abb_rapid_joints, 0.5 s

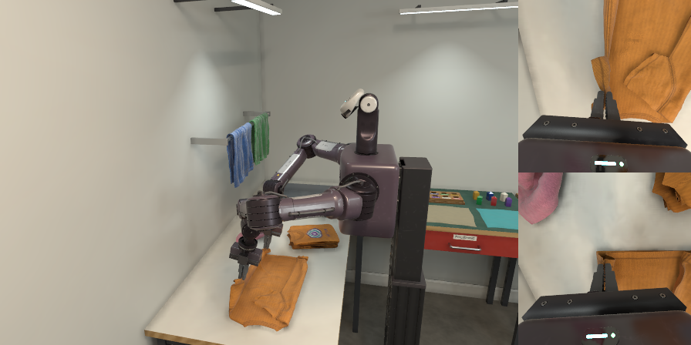R joints 93 41 -122 106 -56 -15 61, 472 -184 861, 19 0 -98, -98 0 -19, 2. L joints 96 39 -114 107 -65 -12 66, 480 152 916, 19 0 -98, -98 2 -19, 4. Torso joints 777. Base. Camera 73 1306 1713, 26 -92 -31, -96 -26 -4
T_ROB_R: MoveAbsJ [93.4,41.2,-121.5,105.5,-55.6,-15.1,61.2], vmax, fine, tool0;
T_ROB_R: g_MoveTo 1.9;
T_ROB_L: MoveAbsJ [96.4,38.5,-113.9,107.4,-65.3,-11.7,66.1], vmax, fine, tool0;
T_ROB_L: g_MoveTo 3.6;
Set_torso [777.4];
Set_base [0.0,0.0,0.0];

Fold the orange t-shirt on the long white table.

T_ROB_R: MoveAbsJ [90.8,46.3,-125.1,116.1,-47.6,-33.3,61.2], vmax, fine, tool0;
T_ROB_R: g_MoveTo 1.4;
T_ROB_L: MoveAbsJ [90.5,43.7,-116.5,121.5,-61.4,-31.8,82.2], vmax, fine, tool0;
T_ROB_L: g_MoveTo 2.3;
